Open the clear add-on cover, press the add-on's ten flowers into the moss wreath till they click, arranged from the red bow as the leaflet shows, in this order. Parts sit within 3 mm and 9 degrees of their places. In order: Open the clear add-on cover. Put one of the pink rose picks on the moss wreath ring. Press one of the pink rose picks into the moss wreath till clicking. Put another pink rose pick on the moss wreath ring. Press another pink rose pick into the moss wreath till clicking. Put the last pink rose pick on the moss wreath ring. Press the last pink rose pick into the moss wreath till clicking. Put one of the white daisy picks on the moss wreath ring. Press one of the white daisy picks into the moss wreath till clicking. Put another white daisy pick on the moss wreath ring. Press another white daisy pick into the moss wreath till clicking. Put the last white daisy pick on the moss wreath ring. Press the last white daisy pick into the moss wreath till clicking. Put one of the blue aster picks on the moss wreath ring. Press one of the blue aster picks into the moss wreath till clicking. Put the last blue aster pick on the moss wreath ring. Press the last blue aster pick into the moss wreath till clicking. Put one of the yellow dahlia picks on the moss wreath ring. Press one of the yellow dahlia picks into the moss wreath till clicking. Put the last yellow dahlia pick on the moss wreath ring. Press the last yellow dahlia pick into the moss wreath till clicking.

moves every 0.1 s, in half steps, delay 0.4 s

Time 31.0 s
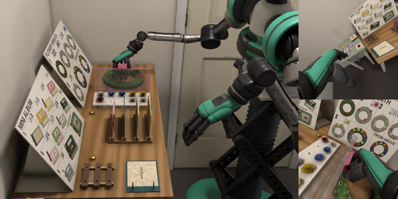C530 R480713666503595469400500490015t515525624i515567625m506545563r490543556l478542551e586663680 L548645458500600501600500510096t515512623i521394624m504394625r487393622l472396602e627657473

R500508500
R500508500
R501510498
R501514498
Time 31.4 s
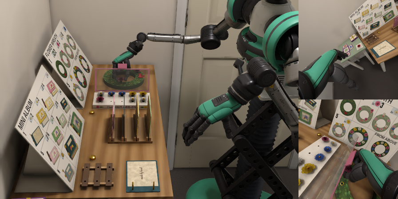C530 R480714665503595469400500490015t515525624i515567625m506545563r490543556l478542551e586664679 L548645458500600501600500510096t515512623i521394624m504394625r487393622l472396602e627657473

R500500500
hold
hold
hold
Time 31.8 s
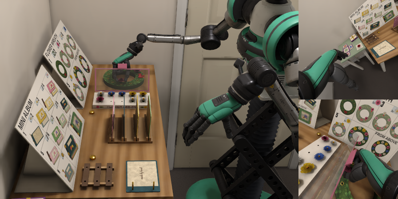C530 R480715665503595469400500491015t515525625i515567625m506545563r490543556l478542551e586664679 L548645458500600501600500510096t515512623i521394624m504394625r487393622l472396602e627657473

hold
hold
hold
R500504500
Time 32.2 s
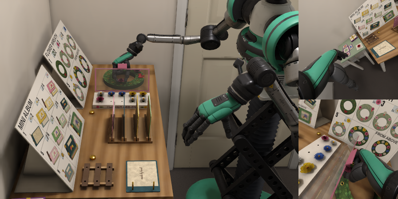C530 R480715666503595469400500491015t515525625i515567625m506545563r490543556l478542551e586664679 L548645458500600501600500510096t515512623i521394624m504394625r487393622l472396602e627657473

R501508498
R501512498
R500512500
R500508500
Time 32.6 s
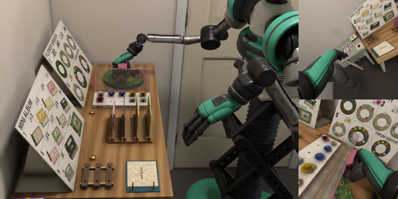C530 R480715665503595469400500490015t515525625i515567625m506545563r490543556l478542551e586664679 L548645458500600501600500510096t515512623i521394624m504394625r487393622l472396602e627657473

hold
hold
R500500500t500507499i500494499
R500496500t500499500i500499500
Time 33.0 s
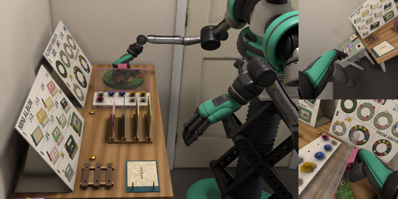C530 R480717665503595469400500490015t515525625i515567625m506545563r490543556l478542551e586664678 L548645458500600501600500510096t515512623i521394624m504394625r487393622l472396602e627657473

R500496500i500501500
R500494500t500498500i500501500
R500484500t500498500i500502500
R500474500t500498500i500503500
R491474501t500495500i500506500m500499504r500500503l500499503
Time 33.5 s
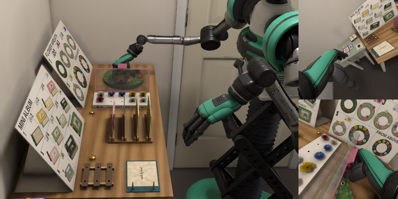C530 R480717665503595469400500490016t515525625i515568626m506545563r490543556l478542551e586664678 L548645458500600501600500510096t515512623i521394624m504394625r487393622l472396602e627657473

R482480501m500498507r500499503
R470490500m500498507r500498507l501498506
R466498499m500500506r500499504l501499503
R472506499m500501505
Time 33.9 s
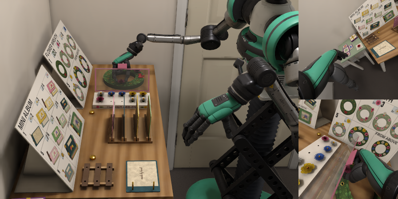C530 R480714665503595469400500490020t515522625i515570626m506545563r490543556l478542551e586664679 L548645458500600501600500510096t515512623i521394624m504394625r487393622l472396602e627657473

R483512499r500500502l500500502
R494518500
R498524499t500502500r500500502
R501528498r500500502l500500502
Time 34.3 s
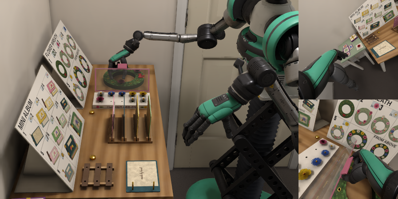C530 R475712665503595469400500490026t515518625i515575626m506542570r490541562l478540556e580662677 L548645458500600501600500510096t515512623i521394624m504394625r487393622l472396602e627657473

R501530498t498504500
R501530498t497505499l501500501
Rr500499501
Rt495507499
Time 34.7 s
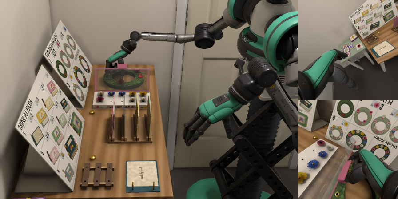C530 R473713666503595469400500491029t517516625i515575626m506543574r490541564l478539558e577661675 L548645458499600501600501510096t515512623i521394624m504394625r487393622l472396602e627657473

hold
Rt494508500
R503508499t494503500i500506500
R500474504502498501500t494502500
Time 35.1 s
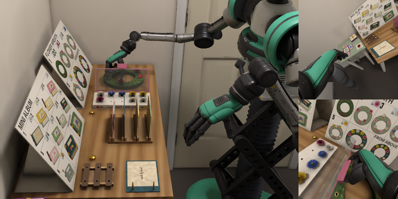C530 R472713666504595469400501491030t518515624i515575626m506543574r490540566l479539559e576660675 L548645458499600501600501510096t515512623i521394624m504394625r487393622l472396602e627657473

R495436513504496502500t494500500
R491404520507494505500t499497500
R494402515509492504500t502496500
R491410501509492504500t503497500
R483428478510492502500t503498500
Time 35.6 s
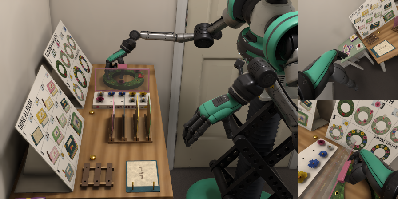C530 R472710666505595470401502490030t512517624i515580626m506544574r490540566l479539559e577661676 L548645458500600501599500510096t515512623i521394624m504394625r487393622l472396602e627657473

R479452457510492502500
R476480433510490502500
R476502412511488505500
R477520401514488504500
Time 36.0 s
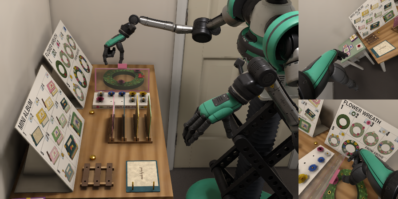C530 R471692668504597476401500485034t514514624i515581626m506544574r490540566l479539559e575656680 L548645458500600501600500510096t515512623i521394624m504394625r487393622l472396602e627657473

R480532398514488504500
R481540401514488504500
R482548403513488505500
R484554409513488505500
